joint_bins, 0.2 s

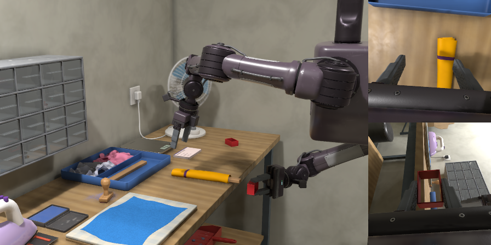R joints -37 7 2 104 -57 20 74, 316 -39 836, 56 83 1, -1 0 100, 38. L joints 99 2 -104 67 -74 0 -28, 592 -31 971, 26 -1 -97, -6 -100 0, 81. Torso joints 740. Base. Camera 6 1315 1405, 38 -89 -24, -92 -39 -1

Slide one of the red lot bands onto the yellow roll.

127 128 128 129 128 128 127 81 128 130 128 130 128 127 129 187 128 142 101 128
